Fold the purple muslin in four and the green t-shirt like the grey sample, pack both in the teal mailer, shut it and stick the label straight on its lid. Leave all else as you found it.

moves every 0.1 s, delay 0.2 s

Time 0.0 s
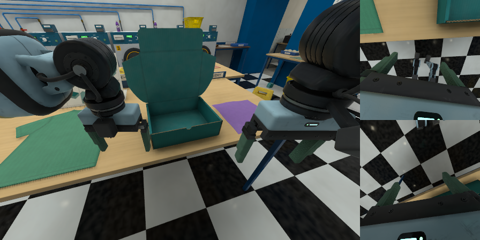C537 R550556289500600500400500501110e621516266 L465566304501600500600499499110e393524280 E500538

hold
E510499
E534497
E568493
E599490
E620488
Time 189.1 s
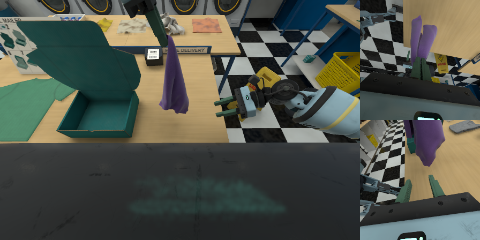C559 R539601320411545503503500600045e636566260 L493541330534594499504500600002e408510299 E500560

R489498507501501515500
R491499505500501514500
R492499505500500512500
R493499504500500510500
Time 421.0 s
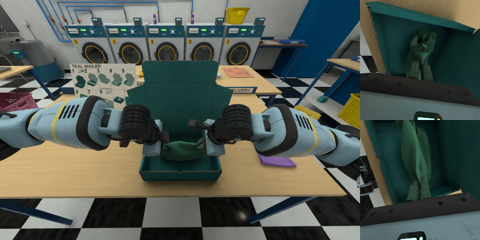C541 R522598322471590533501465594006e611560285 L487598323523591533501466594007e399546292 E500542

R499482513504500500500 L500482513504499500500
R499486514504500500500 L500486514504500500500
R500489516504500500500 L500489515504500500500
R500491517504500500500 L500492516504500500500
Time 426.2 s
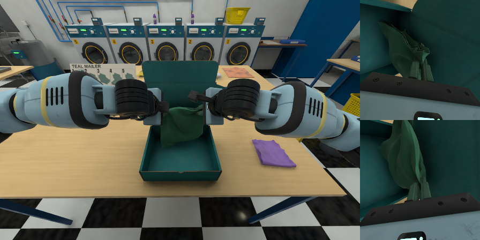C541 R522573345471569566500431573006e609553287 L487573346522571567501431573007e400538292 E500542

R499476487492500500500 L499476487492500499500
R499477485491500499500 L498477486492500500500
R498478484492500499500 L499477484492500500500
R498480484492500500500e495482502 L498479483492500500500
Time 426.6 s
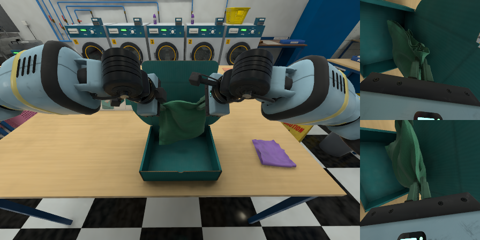C541 R521563340471576558501440580006e607546289 L487563340523578558500440580007e400531291 E500542

R498483484493500500500 L498482484493500500500
R498484485494500500500 L498485486493500500500
R498488487494500500500 L498488488494500500500
R499490489495500500500 L498490489495500500500
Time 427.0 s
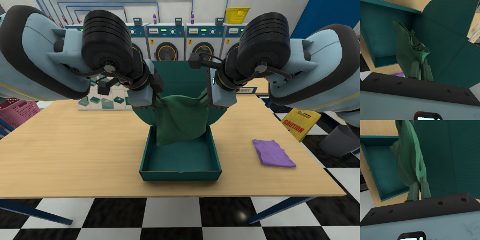C541 R520555333471582549501449586006e605539290 L486554333523584549501449586007e400526290 E500542

R499492491496500500500 L499492490496499500500
R499493492497500500500 L499493492497499500500
R499497495 L500496495
hold
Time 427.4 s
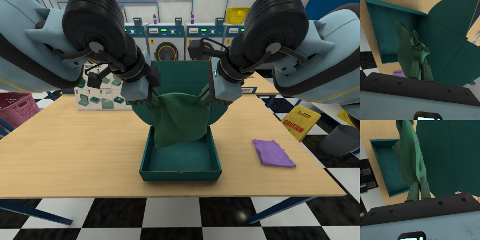C541 R520550328471585543501455589006e604536290 L485550328523587544500455589007e400523289 E500542

R500500500
hold
hold
hold
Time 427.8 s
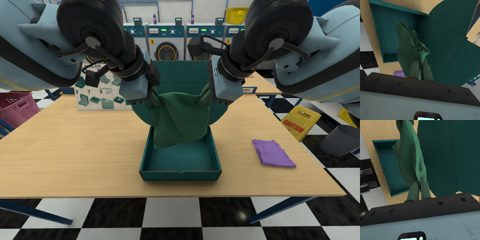C541 R519550327471586543501456590006e603535290 L485550328523587543500456590007e400522289 E500542

hold
hold
hold
hold
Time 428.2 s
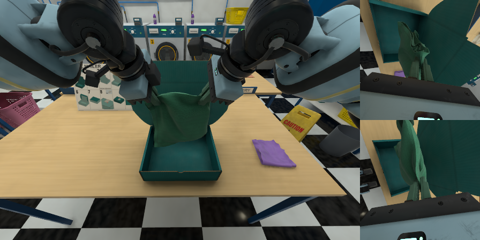C541 R519550327471586543501456590006e603535290 L485550328523587543500456590007e400522289 E500542

hold
hold
hold
hold
hold
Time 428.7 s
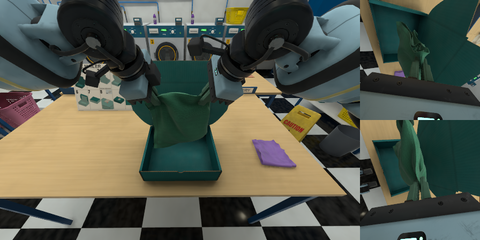C541 R519550327471586543501456590006e603535290 L485550328523587543500456590007e400523289 E500542

hold
hold
R498494496 L497494496499500500500
R496488493499499500500 L495489493e496492495
R495485491 L495486491e496489494
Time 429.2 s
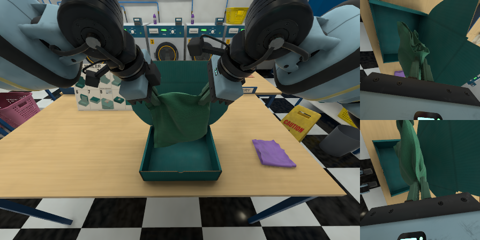C541 R519550327471586543501456590006e603535290 L485549327523587543500456590007e400522289 E500542

R496486491499500499500 L496487491500501501500
R497491494 L497492495
L499497499499500500500
hold
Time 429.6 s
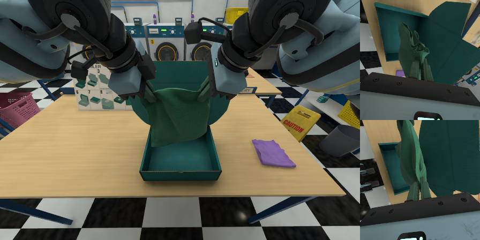C541 R518544324471586542500457590006e601531291 L483544324523588543501456590007e399519287 E500542

L500500500
hold
hold
hold
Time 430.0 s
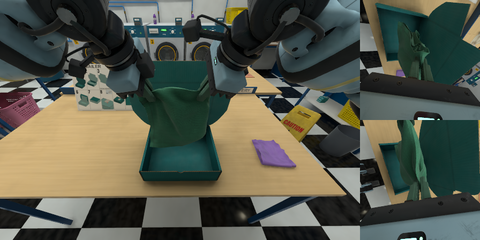C541 R517544324471586541500457590006e600531291 L483544324523588542501457590007e399519287 E500542

hold
hold
B500502500
B500504500
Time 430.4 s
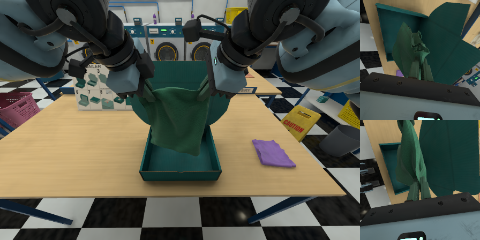C541 R517544324471586541500457590006e601531291 L483544324523588542501457590007e399519287 E500542

B499507500
B499510500
B499513500
B498516500
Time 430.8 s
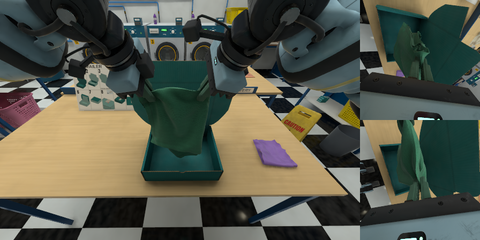C541 R517544324471586541500457590006e601531291 L483544324523588542501457590007e399519287 E500542

B498519500
B498521500
B498523500
B498526500
